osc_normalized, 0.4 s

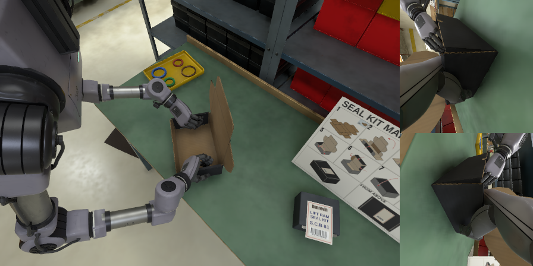R 334 -132 39, 73 -5 -69, 9 100 3, 24, tips 15 31 123, 23 70 125, 5 70 125, -13 68 121, -33 69 110. L 356 100 30, 72 3 -69, 3 100 6, 4, tips 12 -37 123, 21 -55 124, 5 -56 124, -12 -56 121, -30 -54 109. Base. Camera 275 -452 841, 8 52 -85, 96 -26 -6

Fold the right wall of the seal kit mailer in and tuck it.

[0.000, -0.012, -0.006, 0.094, -0.013, 0.003, 0.98, 0.002, 0.044, -0.012, -0.002, -0.038, -0.008, 0.000, -0.028, -0.006, 0.002, -0.030, 0.000, 0.003, -0.015, 0.000, 0.000, 0.000, 0.000, 0.000, 0.000, 0.000, 1.00, 0.000, 0.000, 0.000, 0.000, 0.000, 0.000, 0.000, 0.000, 0.000, 0.000, 0.000, 0.000, 0.000, 0.000, 0.000, 0.000, 0.000, 0.000]
